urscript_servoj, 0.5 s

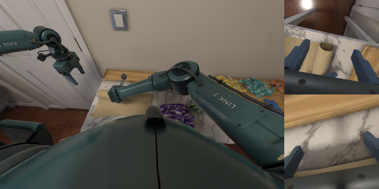R joints 78 -21 -123 66 -143 70 -66, 505 159 875, 76 1 -65, 1 -100 -1, 110. L joints 114 68 -124 98 -83 77 -62, 449 394 1003, 1 -1 -100, 100 2 1, 76. Torso joints 457. Base. Head 6 54. Camera 102 7 1375, 58 6 -81, 10 -100 0
servoj([1.3665, -0.3677, -2.1503, 1.1470, -2.4876, 1.2132, -1.1527]) # right
rq_move(0) # right
servoj([1.9857, 1.1815, -2.1653, 1.7067, -1.4401, 1.3355, -1.0872]) # left
rq_move(78) # left
set_torso([0.457])
set_base([0.000, 0.000, 0.0000])
set_head([0.0984, 0.9506])

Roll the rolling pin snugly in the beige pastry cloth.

servoj([1.3455, -0.3742, -2.1652, 1.1264, -2.5001, 1.2014, -1.1454]) # right
set_head([0.0987, 0.9489])
